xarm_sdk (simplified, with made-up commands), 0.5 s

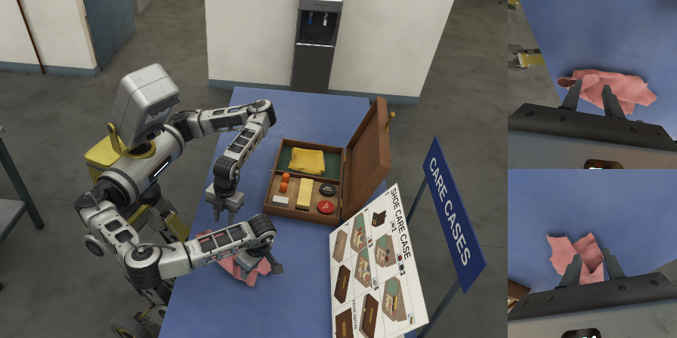R 486 -123 71, -15 2 -99, -21 -98 1, 40. L 337 -4 88, 0 -10 -100, 100 0 0, 38. Base. Camera 744 -717 1037, -30 69 -66, 91 42 3
right.set_servo_cartesian([485.8, -123.4, 70.6, 179.5, 8.6, -12.4])
right.set_gripper_position(311)
left.set_servo_cartesian([336.9, -4.5, 88.0, -179.9, 5.5, 90.0])
left.set_gripper_position(293)
base.move(0.0, 0.0, 0.0)

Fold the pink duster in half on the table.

right.set_servo_cartesian([487.3, -121.9, 65.9, 180.1, 8.8, -11.4])
left.set_servo_cartesian([336.9, -4.4, 83.0, -179.9, 5.6, 90.0])
left.set_gripper_position(316)
